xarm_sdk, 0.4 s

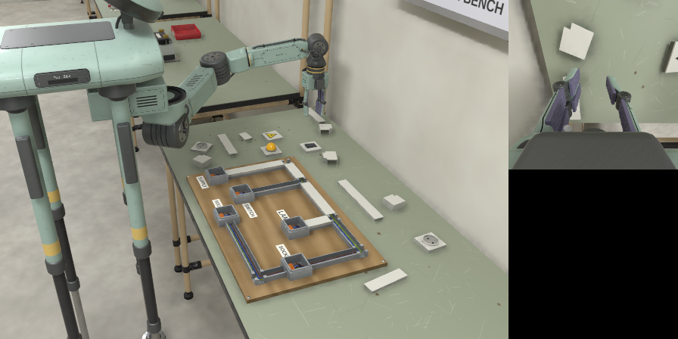R 798 230 67, -1 -1 -100, -100 -6 1, 42. Base. Camera 50 -1383 876, 26 81 -52, 95 -31 0
arm.set_servo_cartesian([798.0, 229.7, 66.6, 179.4, -0.5, -86.8])
arm.set_gripper_position(297)
base.move(0.0, 0.0, 0.0)

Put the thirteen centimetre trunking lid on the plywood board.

arm.set_servo_cartesian([841.8, 297.4, 49.8, 179.9, 0.1, -86.8])
base.move(-0.2, -0.2, 0.0)
